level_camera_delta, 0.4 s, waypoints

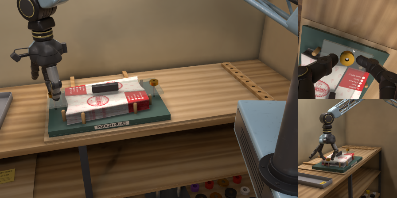R -321 476 919, 0 100 0, -50 0 86, 37, tips 0 -31 176, 30 121 161, 0 29 178, -30 124 157. Camera 582, -1 49 87, 100 1 0

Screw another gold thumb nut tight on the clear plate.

R499500499499413500499t500500500i500503497m500500500r500499500
